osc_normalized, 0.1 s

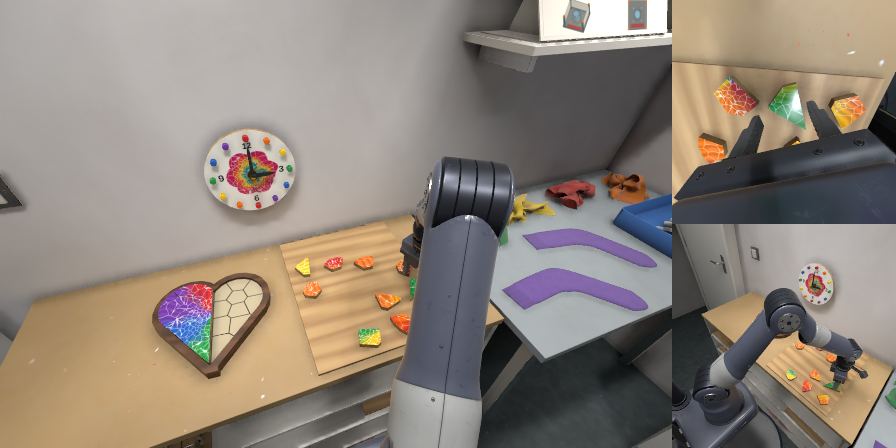R 485 -284 54, 0 0 -100, -93 -36 0, 65. Base. Camera 22 124 710, 73 -26 -63, -34 -94 0

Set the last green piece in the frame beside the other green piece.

[0.001, -0.006, -0.021, 0.000, 0.000, 0.023, -0.18, 0.000, 0.000, 0.000]
